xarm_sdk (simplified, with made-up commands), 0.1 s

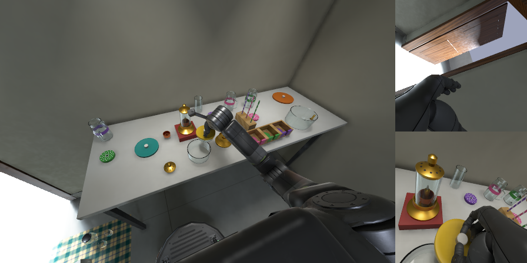R 488 -224 122, 10 18 -98, 86 -51 -1, 8, tips 17 31 107, 18 62 109, 6 45 62, -10 43 56, -22 42 51. L 222 542 447, 96 -24 18, -27 -93 24, 96, tips 15 12 123, 21 -106 124, 4 -106 125, -13 -107 122, -28 -104 102. Base. Head -20 46. Camera 75 -27 614, 64 -24 -73, -34 -94 1
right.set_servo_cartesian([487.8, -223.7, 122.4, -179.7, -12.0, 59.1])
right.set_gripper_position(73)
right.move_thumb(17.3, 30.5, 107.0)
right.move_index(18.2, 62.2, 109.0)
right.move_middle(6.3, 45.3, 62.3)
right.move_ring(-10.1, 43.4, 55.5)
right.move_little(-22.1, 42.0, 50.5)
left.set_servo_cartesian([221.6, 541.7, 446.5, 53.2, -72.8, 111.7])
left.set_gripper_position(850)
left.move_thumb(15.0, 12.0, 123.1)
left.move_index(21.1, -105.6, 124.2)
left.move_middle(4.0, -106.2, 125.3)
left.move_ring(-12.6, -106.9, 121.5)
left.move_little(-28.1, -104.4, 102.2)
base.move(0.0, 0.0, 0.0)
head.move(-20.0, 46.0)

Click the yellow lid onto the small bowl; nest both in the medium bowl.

right.set_servo_cartesian([470.9, -217.1, 121.3, -179.3, -11.9, 61.1])
right.set_gripper_position(0)
right.move_thumb(19.7, 52.4, 93.5)
right.move_index(22.8, 39.9, 93.7)
right.move_middle(6.4, 44.6, 63.1)
right.move_ring(-10.3, 43.6, 55.3)
right.move_little(-21.7, 42.0, 50.5)
left.set_servo_cartesian([221.6, 541.7, 446.3, 53.3, -72.8, 111.7])
